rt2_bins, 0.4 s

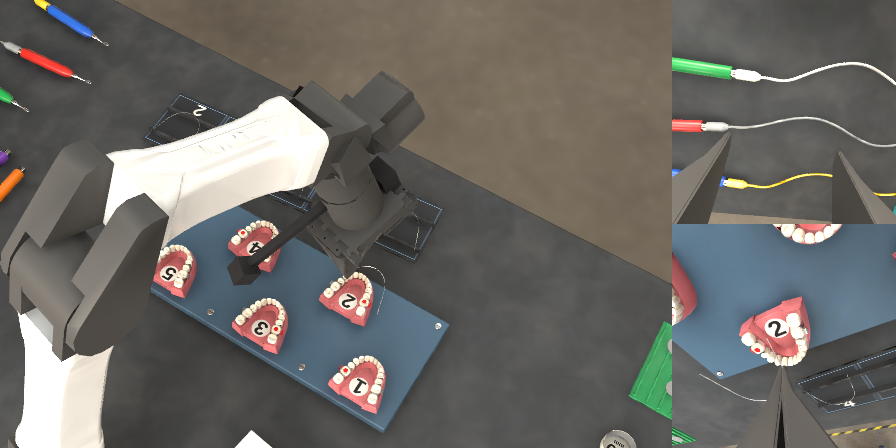R 428 -373 75, 25 -19 -95, 22 96 -14, 0. L 399 293 113, -2 -1 -100, -1 100 -1, 75. Camera 19 -637 931, 44 31 -84, 62 -79 4

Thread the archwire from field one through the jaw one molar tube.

0 105 101 124 121 126 122 255 128 128 128 128 128 128 0
